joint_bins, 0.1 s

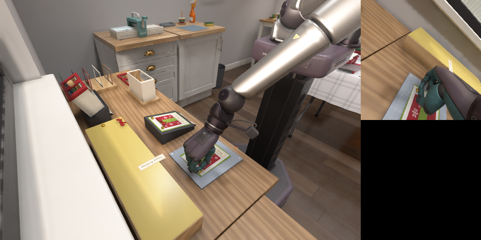R joints -44 77 -42 100 -35 -28 80, 582 85 16, 0 0 -100, 100 -2 0, 0, tips 17 40 106, 19 50 107, 7 44 66, -10 41 59, -21 40 54. Torso joints 773. Base. Camera 855 337 486, -49 -63 -60, -79 62 0

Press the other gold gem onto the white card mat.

128 128 128 128 128 128 128 1 128 128 128 128 128 128 128 128 128 128 128 128 128 128 128 128 128 128 128
